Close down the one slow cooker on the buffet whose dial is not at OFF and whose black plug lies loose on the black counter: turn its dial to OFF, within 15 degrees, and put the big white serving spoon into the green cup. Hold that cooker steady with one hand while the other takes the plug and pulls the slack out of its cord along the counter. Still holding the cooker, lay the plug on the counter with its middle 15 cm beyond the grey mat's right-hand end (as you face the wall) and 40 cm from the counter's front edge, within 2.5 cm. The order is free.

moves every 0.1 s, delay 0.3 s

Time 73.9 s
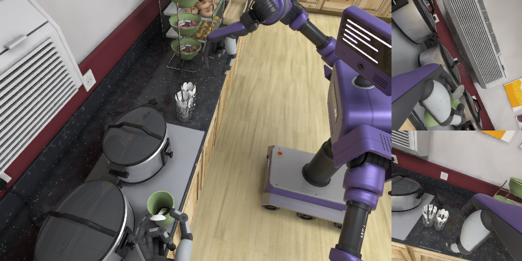C551 R522673491485595475411497545042t526531718i527622720m511576630r483570616l462568605e634644587 L472692314479482596598492520033t528459704i527377705m511423630r483429611l463431603e635746271

R481502509496503504500t500502500r500501500e492515501 L506477490488500500500t502517511i501488508r500501502e489465498
R485501506497503503500r500500501 L506478493490499500500t501512504i500488502e490474500
R488500505497502503500 L504482496492499499500t501508502e485485505
R490500503498502503500 L502484498492499499500e482492509
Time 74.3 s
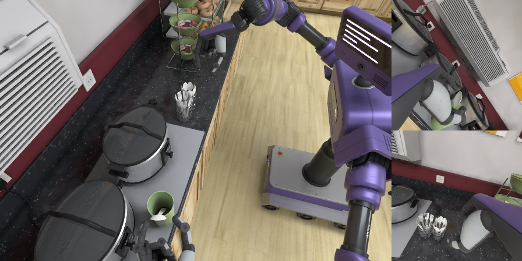C551 R511674495479593468413498549031t526541718i527619719m511576629r483571616l463568604e633648589 L474685306480498598598495520048t528469715i526367718m511423630r483429615l462432604e634734268

R490501504498502502500r500500499 L502483500492499500500t498502500e478496511
R490499504497502502500 L503482500493499501500e477498512
R490499505497502502500 L502483500493499500500t497500500e473499515
R490500505498502502500 L501484501493499500500e471498516
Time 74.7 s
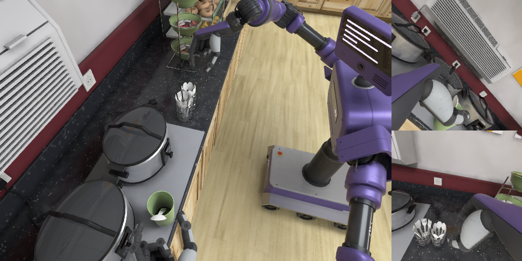C551 R504674497476591465414497552030t526542718i527621720m511576630r483570616l463568605e631650590 L474678304481511597598497520064t529480718i526357719m511423630r483430616l462432604e631723268

R490501504498502502500 L500484501492500501500e470496518
R490500503498501502500 L501484501492500501500e469495519
R488500505498502502500 L499484503492500500500e468492521
R487500506497502502500 L498484505491500500500e468489522
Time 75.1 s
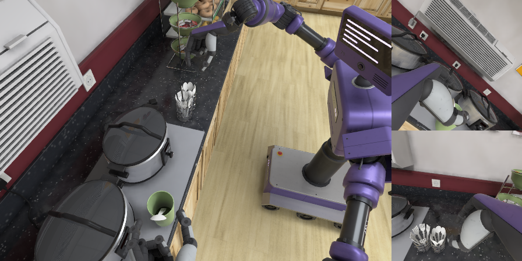C551 R498675499473589462416498554030t526542718i527621720m511576630r483570616l463568605e630653590 L474671304480524595598499521064t526480718i526357719m511423630r483430616l462432604e621719272

R487501505497502502500 L497485507491501501500e468487523
R485501507497503503500m499500500 L495486509490501501500e468485525
R483500507496503503500 L494487511488501501500e466481527
R482500508496503503500i500500499 L493486514487501501500e465479530
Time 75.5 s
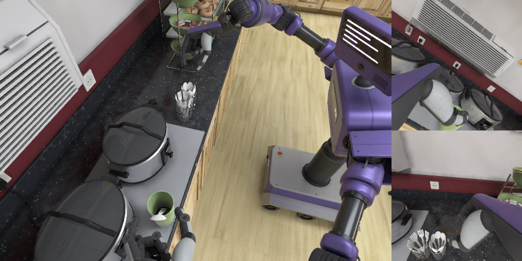C551 R493675501471587460417498556030t526542718i527621720m511576630r483570616l463568605e629654589 L473666304481535592598500520064t526480718i526356719m511423630r483430616l462432604e614715277

R479502509496503503500 L490486517485501500500e466473533
R477502509495504504500i501500500 L489486518483501500500e465467536
R476503510495504504500m499500500 L489484520482502501500e469465537
R475504509495504504500 L488484522482502501500
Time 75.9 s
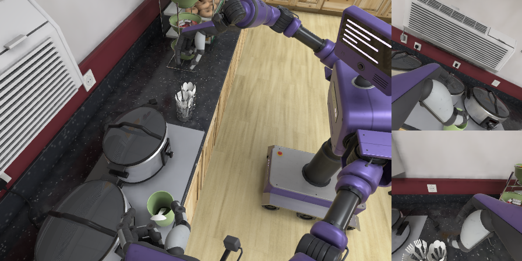C551 R484675504467584456419499559030t526542718i527620719m510576630r483570616l463568605e628657588 L470662309483552584598504518064t526480718i526356719m511423630r483430616l462432604e603707285

R475508507495504504500 L487487523482502501500
R475511504495504505500m499500500 L486490524481502502500
R477515502496504504500 L485492526481502503500
R479518499497504504500e488520484 L483496529482503503500
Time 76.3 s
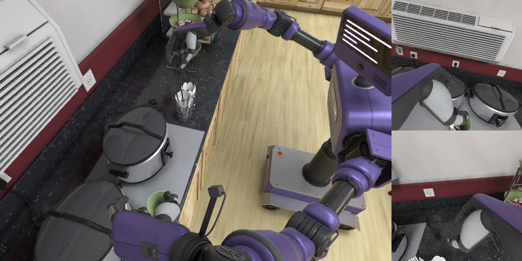C551 R472677508463579452422501562030t526542718i529621720m509576630r483570616l463568605e625662586 L464657315487572569599506512064t526480718i526356719m511423630r483430616l462432604e592691298

R482521495497503504500m499500500e488519485 L482501531482503504500
R485522493498503503500i500500499 L481504533482504504500
R489524492i501500500m498500500 L480505534483505504500
R491526489 L480506535483505504500
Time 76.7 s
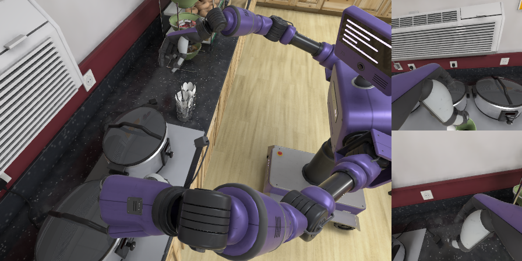C551 R461684508458575449424502565030t526542718i529621720m509576630r483570616l463568605e621668582 L457655325488587547599511505064t526480718i526356719m511423630r483430616l462432604e586677310

R493526488i501501501 L480508534483505505500
R494526488 L479510535484505505500
R495524489499501501500m499500500 L477517534484505504500
R495522489i499499499e492516482 L475524534484506504500
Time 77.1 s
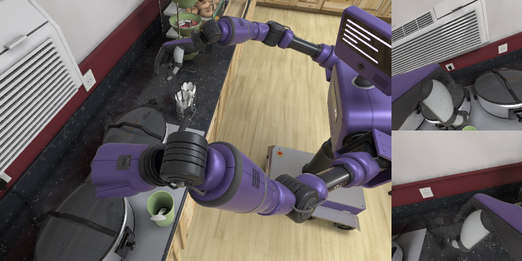C551 R455696504457574448425502566030t526542718i531621720m507576630r483570616l463568605e618673578 L448657338487596523599515494064t526480718i526356719m511423630r483430616l462432604e581671322

R495520491m499500500 L474529532485506504500
R496515492i500500499m498500500 L475531529486506504500
R498511494i500501500 L480527523489505504500
R500508496 L485521518493504503500
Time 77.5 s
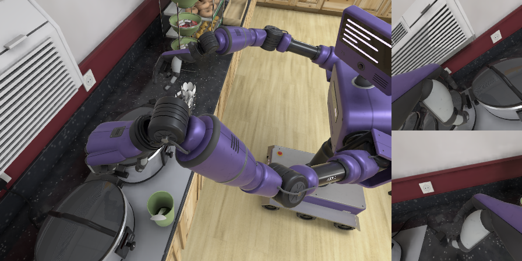C551 R452707499456573448425503567030t526542718i531621720m507576630r483570616l463568605e616679575 L437665350484599499597516481064t526480718i526356719m511423630r483430616l462432604e576671333

R501504497 L492513509496502502500
Ri500499500m498501501 L498506504
hold
hold
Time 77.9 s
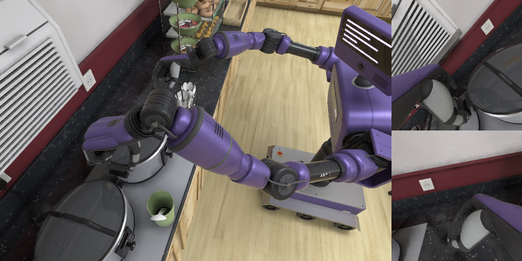C551 R450712497456573448426502567030t526542718i533621719m505576629r483570616l463568605e615682573 L428674358481597484595514473064t526480718i526356719m511423630r483430616l462432604e571675341

Ri499500500
Ri499500500m498500501
Ri500499500 L502500501
R504497500 L502499502
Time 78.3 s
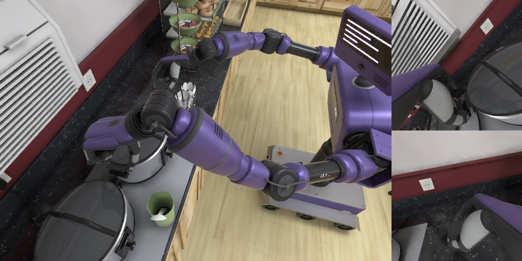C551 R450712497456573448426502567030t526542718i534621720m504576629r483570616l463568605e615682572 L427675358480597484595516473064t526480718i526356719m511423630r483430616l462432604e571677340

hold
Ri499500500
R502499499
L502500500
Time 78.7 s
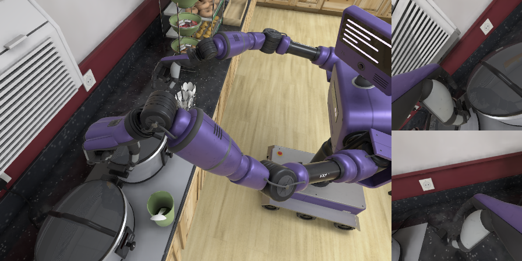C551 R451712497455573448426502567030t526542718i535621720m503575630r483570616l463568605e615682573 L427676359480597484595516473064t526480718i526356719m511423630r483430616l462432604e571677340

R502499499t500498500i501502500 L501502501t500499500i500502500
R499501495r499500500 L499511502499500498500i500501500
R496504490500499500500i500501500 L498521503498500497500
R494507484 L497527503498500497500
